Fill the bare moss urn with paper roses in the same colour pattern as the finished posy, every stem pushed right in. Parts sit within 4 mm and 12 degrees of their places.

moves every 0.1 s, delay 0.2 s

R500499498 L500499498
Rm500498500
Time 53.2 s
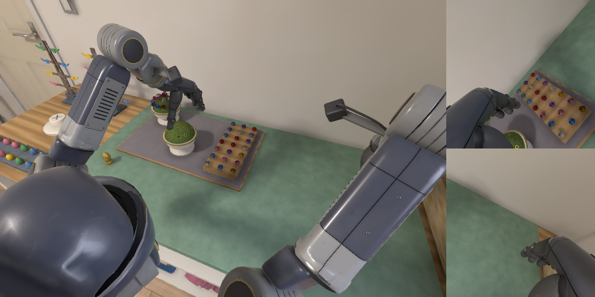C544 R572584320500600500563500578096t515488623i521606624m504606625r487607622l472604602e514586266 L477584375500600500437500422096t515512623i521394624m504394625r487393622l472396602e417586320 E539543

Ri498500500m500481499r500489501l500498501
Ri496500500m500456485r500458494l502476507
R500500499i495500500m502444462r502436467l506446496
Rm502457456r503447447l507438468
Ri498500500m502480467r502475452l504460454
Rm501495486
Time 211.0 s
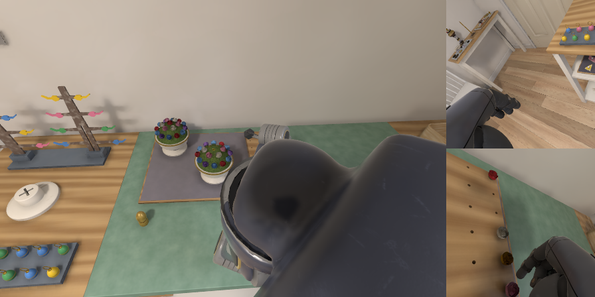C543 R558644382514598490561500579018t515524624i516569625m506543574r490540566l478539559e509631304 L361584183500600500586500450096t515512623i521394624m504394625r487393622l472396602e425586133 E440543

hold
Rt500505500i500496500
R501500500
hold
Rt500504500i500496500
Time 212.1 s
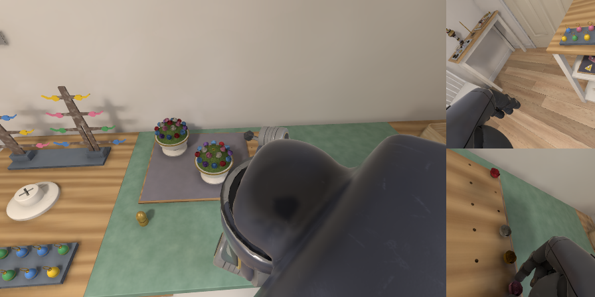C543 R558645382514598490561500579009t515530624i516564625m506543574r490540566l478539559e509631303 L361584183500600500586500450096t515512623i521394624m504394625r487393622l472396602e425586133 E440543

R501488500
R501483499
R499477500499499500500t500502500
R495472501498497500500
R485470504496494499500
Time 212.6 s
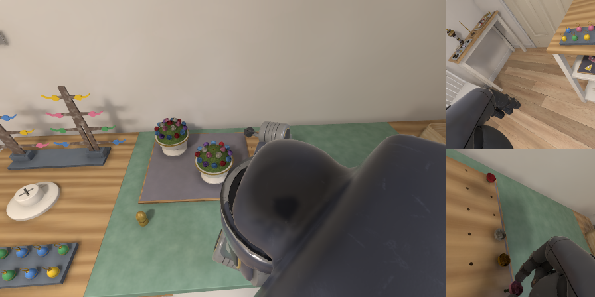C543 R558642382514599490561500579008t515531624i516563625m506544571r490540563l479540557e509630306 L361584183500600500586500450096t515512623i521394624m504394625r487393622l472396602e425586133 E440543

R472472507494491499500
R462475509492489498500
R457477510491488498500
R456480509491487499500
R456482509492487499500
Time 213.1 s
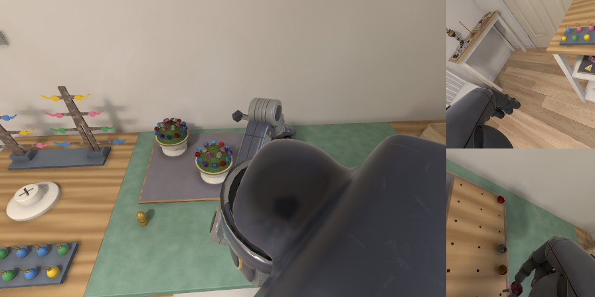C543 R546626384518597483551506586007t515531624i516563625m506544571r490540563l479540557e506625317 L361584183500600500586500450096t515512623i521394624m504394625r487393622l472396602e425586133 E440543

R455484510492488498500
R454486510492488498500
R453488510492487499500
R453489509492487499500
R453491509492488499500
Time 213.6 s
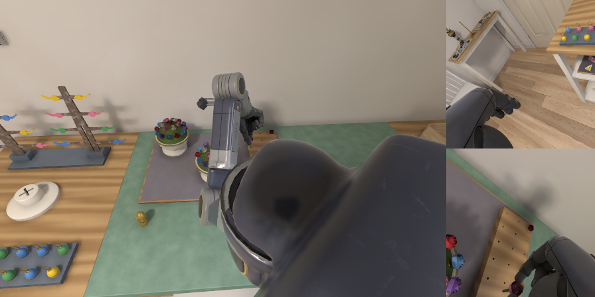C544 R522616390526593473530519594007t515531624i516563625m506544571r490540563l479540557e498617326 L361584183500600500586500450096t515512623i521394624m504394625r487393622l472396602e425586132 E440543

R453494509492488499500e469479505
R454498507492488499500e465480500
R457502505493489498500e475484499
R470506502495492499500
R486511499498495500500
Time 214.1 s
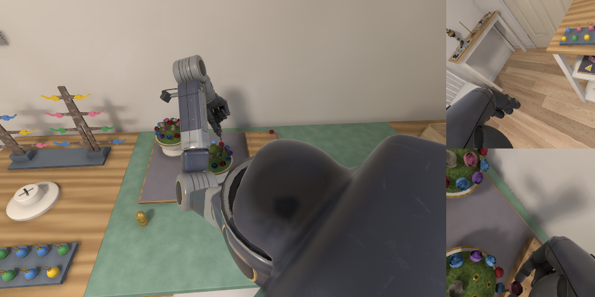C544 R496612394536587466508533594007t515531624i516563625m506544571r490540563l479540557e484607330 L361584183500600500586500450096t515512623i521394624m504394625r487393622l472396602e425586132 E440543

R497511497499498500500
hold
hold
hold
R501502499
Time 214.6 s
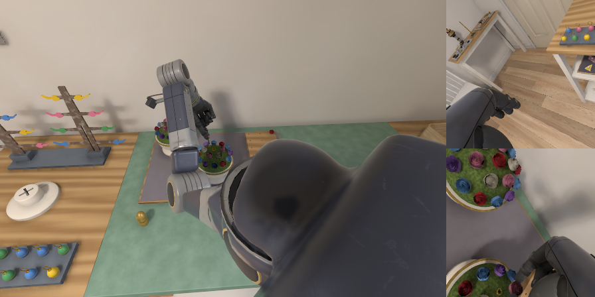C544 R488616394540584465501538592007t515531624i516563625m506544571r490540563l479540557e482606328 L361584183500600500586500450096t515512623i521394624m504394625r487393622l472396602e425586132 E440543

R502504497
R502506496
R503508496
R504510496
R504510496
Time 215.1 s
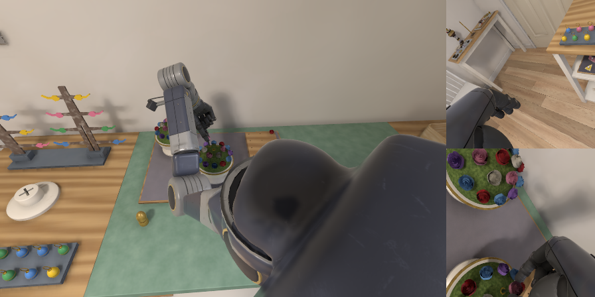C544 R488618393540585465501538593007t515531624i516563625m506544571r490540563l479540557e482608327 L361584183500600500586500450096t515512623i521394624m504394625r487393622l472396602e425586132 E440543

R503509496
R502507496
R502503498
hold
hold
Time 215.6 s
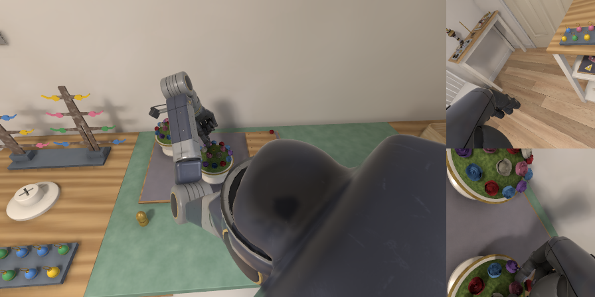C544 R489623391540585465501538593007t515531624i516563625m506544571r490540563l479540557e483611324 L361584183500600500586500450096t515512623i521394624m504394625r487393622l472396602e425586132 E440543

hold
hold
Rt500501500
Rt500499500i500501500
Rt500498500i500502500
Rt500497500i500503500
